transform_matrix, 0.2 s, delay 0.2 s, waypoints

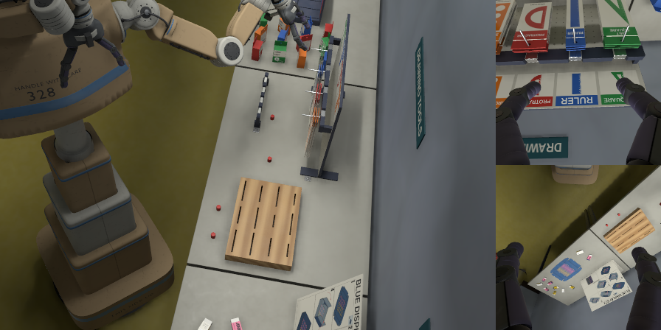R 253 49 702, 9 0 -100, 0 100 0, 126, tips 0 -74 146, 0 74 147. L 162 814 409, 40 45 -80, -74 67 0, 91, tips 0 54 146, 0 -54 147. Base. Camera 1239 -229 1729, -45 36 -82, 54 84 7
right matrix: -0.996 0.000 0.093 0.253 0.000 1.000 -0.002 0.049 -0.093 -0.002 -0.996 0.702; gripper: 0.126; thumb: 0.000 -0.074 0.146; index: 0.000 0.074 0.147
left matrix: -0.535 -0.742 0.404 0.162 -0.592 0.671 0.446 0.814 -0.602 -0.001 -0.799 0.409; gripper: 0.091; thumb: 0.000 0.054 0.146; index: 0.000 -0.054 0.147
base: 0.000 0.000 0.000

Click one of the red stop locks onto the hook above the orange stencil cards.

right matrix: -0.997 0.000 0.082 0.252 0.000 1.000 -0.001 0.048 -0.082 -0.001 -0.997 0.703
left matrix: -0.532 -0.743 0.406 0.162 -0.592 0.669 0.449 0.813 -0.606 -0.001 -0.796 0.410; gripper: 0.092; thumb: 0.000 0.055 0.146
base: 0.029 -0.043 -0.121
